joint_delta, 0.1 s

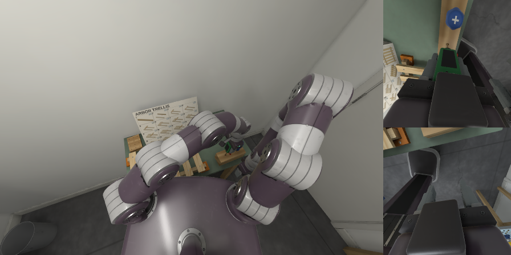R joints 28 24 23 148 1 -16 -49, 211 -273 195, 1 -1 -100, 34 -94 1, 62. L joints -55 52 20 62 0 46 -15, 355 -226 191, 1 0 -100, -94 -34 -1, 46. Torso joints 858. Base. Camera 14 -3 902, 56 0 -83, 0 -100 0

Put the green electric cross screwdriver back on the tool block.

R500500500500500499500500 L499505502499500494501490 B500500500
